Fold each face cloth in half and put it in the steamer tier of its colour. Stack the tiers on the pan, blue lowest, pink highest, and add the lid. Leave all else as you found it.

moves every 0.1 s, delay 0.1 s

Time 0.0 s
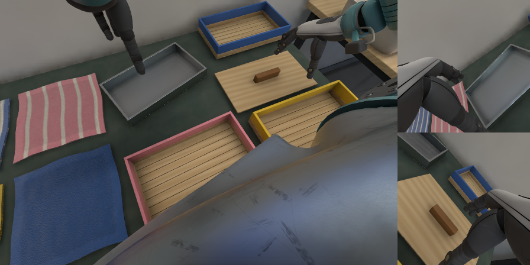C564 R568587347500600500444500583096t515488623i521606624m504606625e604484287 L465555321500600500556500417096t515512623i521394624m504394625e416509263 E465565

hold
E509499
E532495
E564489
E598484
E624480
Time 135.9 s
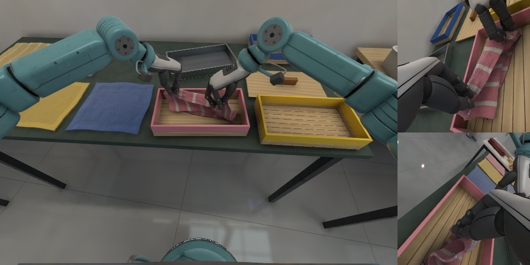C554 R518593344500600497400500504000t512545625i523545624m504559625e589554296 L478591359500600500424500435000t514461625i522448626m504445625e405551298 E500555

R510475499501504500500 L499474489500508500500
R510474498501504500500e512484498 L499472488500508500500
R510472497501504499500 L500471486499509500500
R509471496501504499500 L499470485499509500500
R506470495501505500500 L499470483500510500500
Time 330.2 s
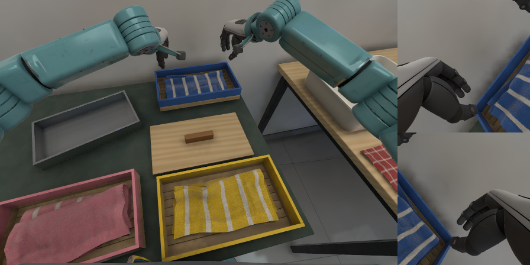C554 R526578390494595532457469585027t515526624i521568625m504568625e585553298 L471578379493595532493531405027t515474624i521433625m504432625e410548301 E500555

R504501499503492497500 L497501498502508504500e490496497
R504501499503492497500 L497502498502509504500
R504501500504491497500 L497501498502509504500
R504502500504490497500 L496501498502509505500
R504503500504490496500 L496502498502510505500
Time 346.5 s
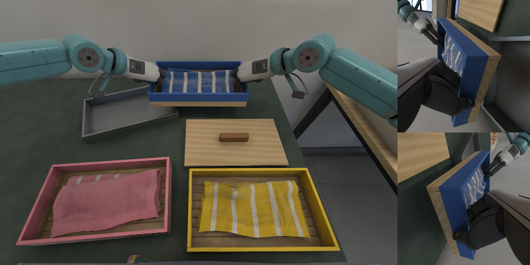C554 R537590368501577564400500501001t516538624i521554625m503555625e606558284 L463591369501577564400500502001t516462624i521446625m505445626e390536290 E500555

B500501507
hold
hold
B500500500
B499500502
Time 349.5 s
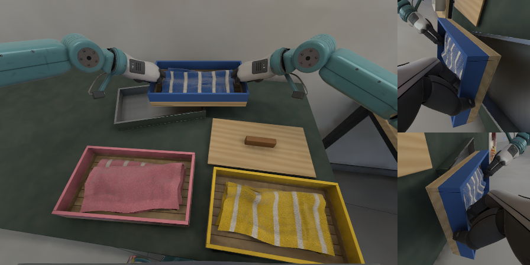C554 R537590368501577564400499502001t515538624i521554625m506554625e605558285 L463591369501577564400500502001t516462624i518446625m504446626e390536290 E500555

B500501508
B500501508
B499501508
B499501507
B500501507
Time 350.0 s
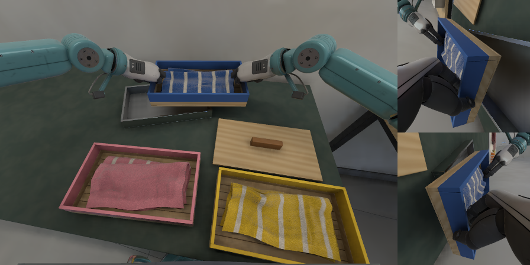C554 R537590368501577564400499502001t515538624i521554625m506554625e606558284 L463591369501577564400500502001t516462624i518446625m504446626e391536290 E500555

B500501507
Lt503475489 B499500506
B499500505
B500501505
B500501505
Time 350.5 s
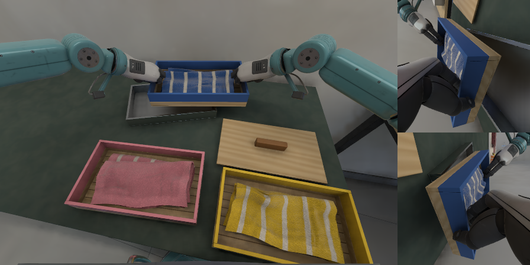C554 R537590368501577564400499502001t515538624i521554625m506554625e605558285 L463590369501577564400500502001t515462624i518446625m504446626e390536290 E500555

B500501505
B500500504
B500500503
B499500502
B499500502
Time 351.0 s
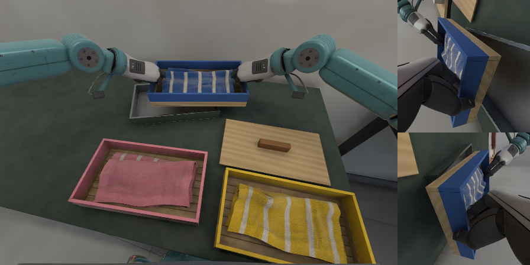C554 R537590368501577564400499502001t515538624i521554625m506554625e606558284 L463591369501577564400500502001t515462624i518446625m504446626e390536290 E500555

Lt502475489
Rt502523490i499489495
B500500501
hold
B500501502
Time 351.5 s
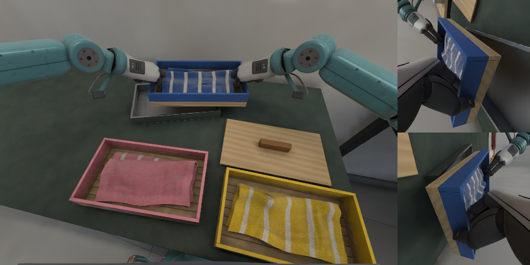C554 R537590368501577564400499502001t515538624i520555625m506555625e606558284 L463591369501577564400500502001t515462624i518446625m504446626e391536290 E500555

B500501502
B500500503
B500500504
B500501505
B500501506
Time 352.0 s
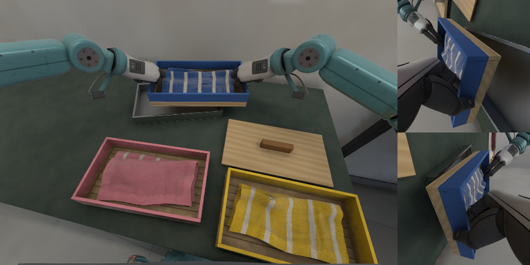C554 R537590368501577564400499502001t515538624i520555625m506555625e605558284 L463590369501577564400500502001t515462624i518446625m504446626e390536290 E500555

B499501507
B499501507
B499501508
Lt501475489 B500501508
B500501508
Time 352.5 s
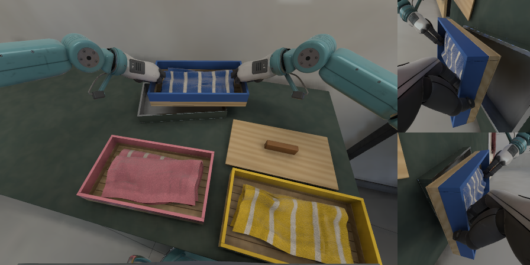C554 R537590368501577564400499502001t515538624i520555625m506555625e606558285 L463591369501577564400500502001t515462624i518446625m504446626e390536290 E500555

B499501508
B499501509
B499501509
B499501509
B499501508
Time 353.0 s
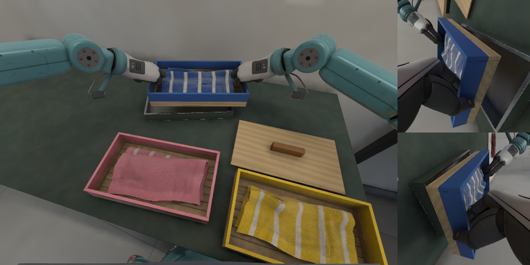C554 R537590368501577564400499502001t515538624i520555625m506555625e606558284 L463591369501577564400500502001t515462624i518446625m504446626e391536290 E500555

Rt503523490i500489496m499487493 B500500508
B500500507
B500501507
Rm502488494 B499501506
B499501505
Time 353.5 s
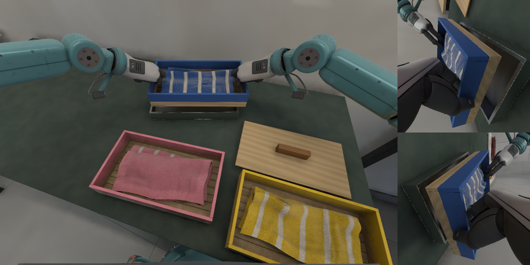C554 R537590368501577564400500501001t515538624i521555625m502554625e606558284 L463591369501577564400500502001t515462624i518446625m504446626e390536290 E500555

B500501505
B500500504
Rm500487493 B500500503
hold
B500500501
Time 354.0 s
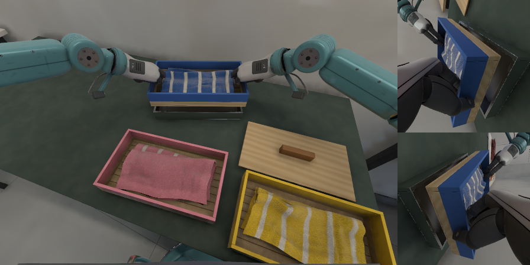C554 R537590368501577564400499502001t516538624i521555625m505555625e606558284 L463591369501577564400500502001t515462624i518446625m504446626e391536290 E500555

hold
hold
hold
R500502500 L500502500t500475489
R500504500 L500504500
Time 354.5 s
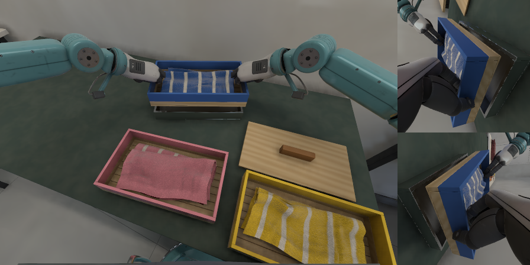C554 R537590368501577564400499502001t516538624i521555625m505555625e606558284 L463591369501577564400500502001t515462624i518446625m504446626e391536290 E500555

R500506500 L500506500
R500505501 L500505501
R500505501 L500505501
R500505500 L500505501
R500506500 L500506500
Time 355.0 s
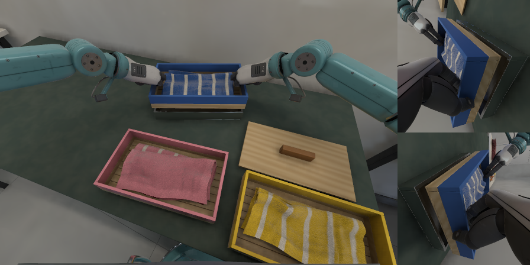C554 R537594368501577564400499502001t516538624i521555625m505555625e605560284 L463594370501577564400500502001t514462624i518446625m504446626e391538291 E500555

R501505500 L500505500
R501503500 L500503500
hold
R500499500 L500499500
hold
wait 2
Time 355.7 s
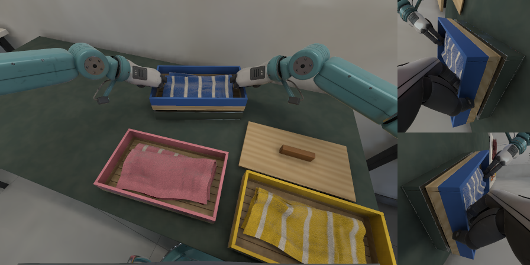C554 R537595369501577564400499502001t516538624i521555625m505555625e605560284 L463596370501577564400500502001t514462624i518446625m504446626e391539291 E500555

hold
L500498500
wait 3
R500500500 L500500500
R500502500 L500502500
R500503500 L500503500
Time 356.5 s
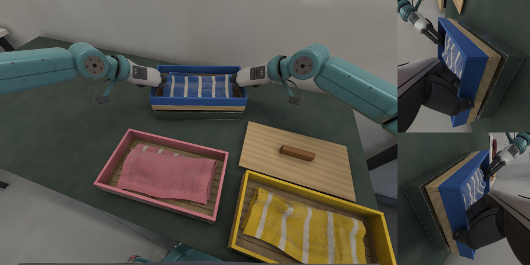C554 R537596369501577564400499502001t516538624i521555625m505555625e605561284 L463596370501577564400500502001t514462624i518446625m504446626e392539291 E500555

R500503500 L500503500
R500503499 L500502499
R500503499 L500503499
R500503499 L500503500
R500503500 L500503500
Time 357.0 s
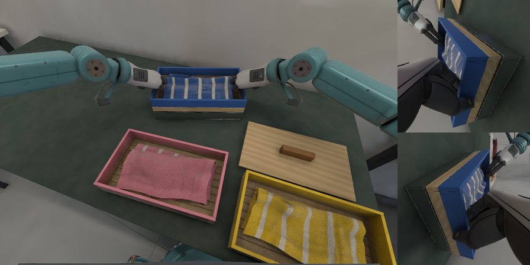C554 R537598369501577564400499502001t516538624i521555625m505555625e605561284 L463598370501577564400500502001t514462624i518446625m504446626e392540291 E500555

R500503500 L500503500
R500503500 L500503500
L500502500
R500500500 L500500500
hold
R500500500
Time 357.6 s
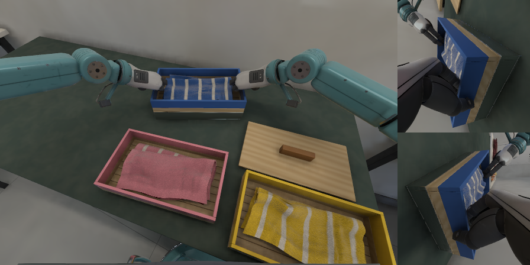C554 R537598369501577564400499502001t516538624i521555625m505555625e605562284 L463599370501577564400500502001t514462624i520446625m503446626e392541291 E500555

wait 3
Rt502518493i499492497m500490495 Lt500481493i502513495m500509496
Rt501506498i500497499m500497498 Lt500494498i501504499m500503499
Rt500499500i500501500m500501500 Lt500501500i499500500m500499500
Rt500499500i500501500m500501500 Lt500501500i498499500
Rt500498500i500502500m500502500 Lt500501500i499498500m501498500
Rt500498500i500502500m500502500 Lt500502500i499497500m500498500
Rt500494500i500506500m500506500 Lt500505499i500494499m500493499
Rt500490500i500511500m500511500 Lt501510499i501488500m500488499
Rm499510500 Lt501509500i502490500
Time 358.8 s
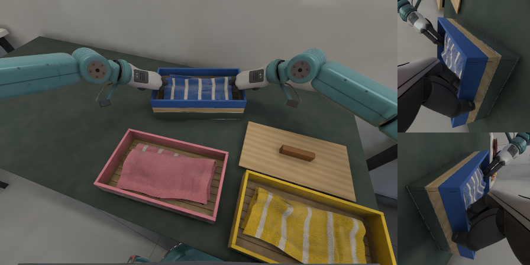C554 R537598369501577564400499502012t516533624i522560625m505560625e605562284 L463599370501577564400500502011t514467624i518441625m504440626e392540291 E500555

Rt499494500 Li502493501
Li502498500
hold
hold
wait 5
R500494500 L500494500
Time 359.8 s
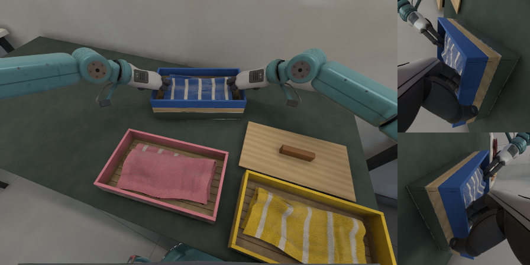C554 R537598369501577564400499502028t515525624i522568625m504568625e605562284 L463599370501577564400500502028t515475625i521432625m504431626e392540291 E500555

R500487500 L500487500
R500481500 L500481500
R500478500 L500479499
R500477500 L500477500
R500478500 L500478500
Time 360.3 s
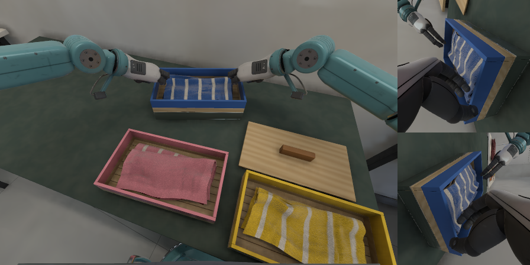C554 R537590369501576564400499502028t515525624i522568625m504568625e605559284 L463590370501577564400500502028t515475625i521432625m504431626e391538291 E500555

R500480500 L500480500
R500484500 L500484500
R500491500 L500490500
R500497500
hold
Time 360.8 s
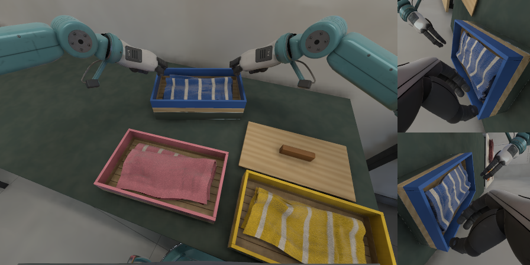C554 R537582369501577564400499502028t515525624i522568625m504568625e606555286 L463582370501577564400500502028t515475625i521432625m504431626e390534290 E500555

hold
hold
hold
L500501500
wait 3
B498500499
B491498495
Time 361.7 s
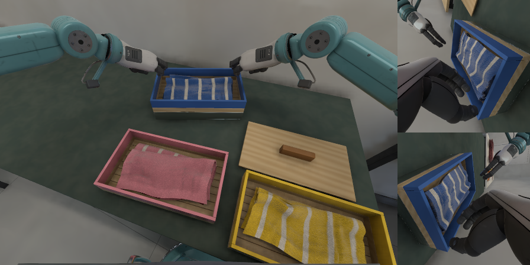C554 R537582369501577564400499502028t515525624i522568625m504568625e606555285 L463583370501577564400500502028t515475625i521432625m504431626e390534290 E500555

B482496490
B472494485
L501499499 B463492481
B455491477
B448490473
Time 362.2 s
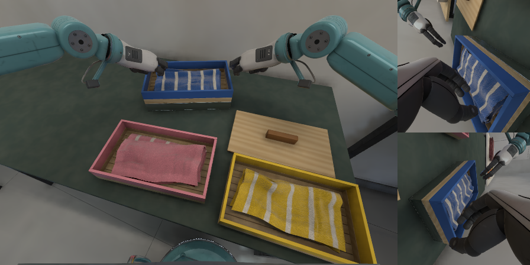C554 R537582369501577564400499502028t515525624i522568625m504568625e604555289 L463583370501577564400500502028t515475625i521432625m504431626e389534291 E500555

B442488469
B438488467
B435488466
B434487465
B434487465
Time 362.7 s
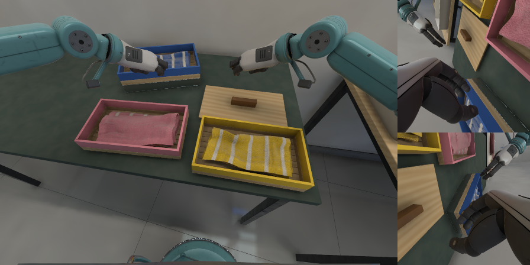C554 R537582369501577564400499502028t515525624i522568625m504568625e606555286 L463583370501577564400500502028t515475625i521432625m504431626e391534290 E500555

B435487466
B438488467
B442489469
B448490472
B454491476
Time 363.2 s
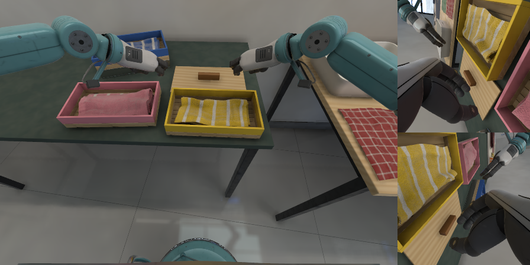C554 R537582369500576564400499502028t515525624i522568625m504568625e604555290 L463582370501577564400500502028t515475625i521432625m504431626e389534292 E500555

B462492480
B471494485
B480496489
B490498494
hold
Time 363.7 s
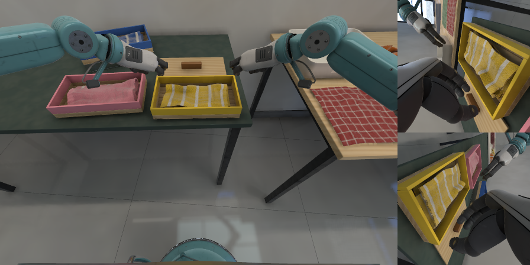C554 R537582369501576565400499502028t515525624i522568625m504568625e605555286 L463582370501577564400500502028t515475625i521432625m504431626e390534290 E500555

hold
R499507502 L499506501t501498500i500501501m500502500 B500500500
R498512501500499500500 L498512499500499500500t501495499i500501500m500502499
R496518502 L496517500t500498500i500501500m500502500
R495520503500499500500 L495520501500499500500i500501500
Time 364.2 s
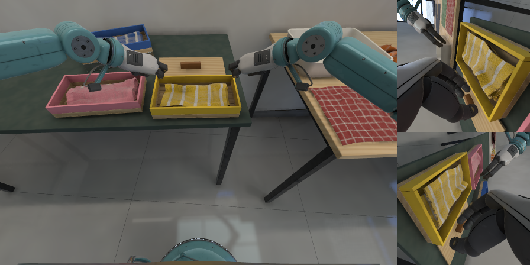C554 R536586369500577564400499501028t515525624i522568625m504568625e604557286 L462587370500577564400500501024t515472624i521433625m504433625e390536290 E500555

R496521504 L495521501500499500500t500501500
R496521503500498500500 L496520500500498500500
R496519503 L496518500
R496515502 L497515500
R498508501 L498509500
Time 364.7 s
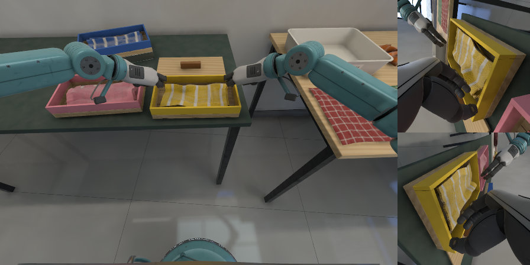C554 R534597371499577564400499499028t515525624i522568625m504568625e601562286 L460597370499577564400500499024t515473624i521434626m504433626e390541290 E500555

R500503500
hold
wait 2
R500502500 L500502500
R500505500 L500504500
R500506500 L500506499
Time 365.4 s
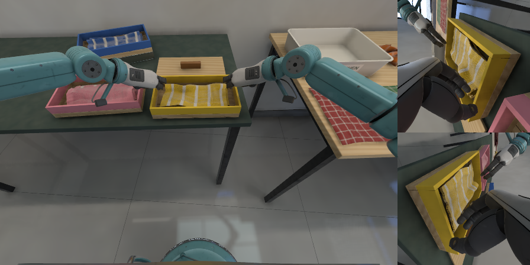C554 R534598371499577564400499499028t515525624i522568625m504568625e601563286 L460598370499577564400500499024t515473624i521434626m504433626e390542290 E500555

R500506500500500499500 L500506499
R500506500 L500506500e501499501
R500506500 L500506500
R500506500 L501505500
R500506499 L500506500
